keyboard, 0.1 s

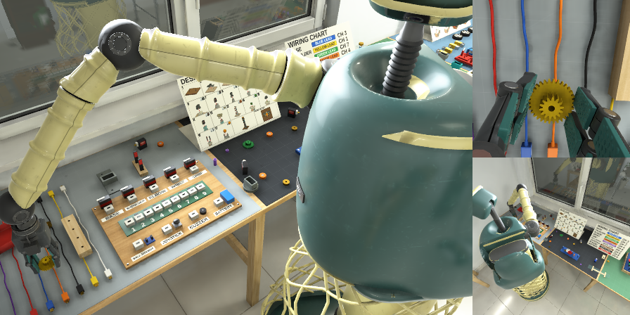R -547 954 632, -1 100 0, 93 1 37, 44. Base. Camera 1017, 0 66 75, 100 0 0

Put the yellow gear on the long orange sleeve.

> d7 r21 w2 x6
